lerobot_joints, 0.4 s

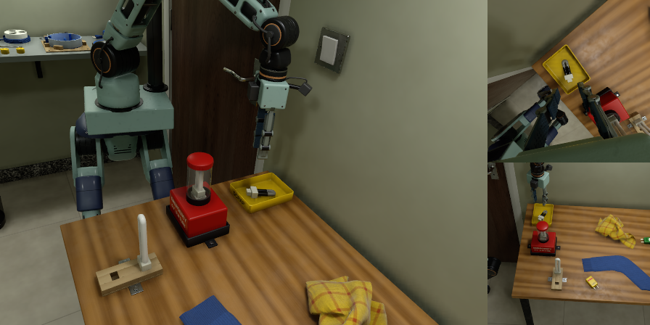R joints -39 29 -4 86 2 65 136, 462 311 166, -1 0 -100, 98 -21 -1, 45. Torso joints 271. Camera 1152 -63 597, -77 37 -53, 37 92 11
{"j1.pos": -38.8, "j2.pos": 28.8, "j3.pos": -4.3, "j4.pos": 86.5, "j5.pos": 2.4, "j6.pos": 65.3, "j7.pos": 136.0, "grip.pos": 32, "t1.pos": 270.8}

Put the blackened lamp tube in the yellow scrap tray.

{"done": true}
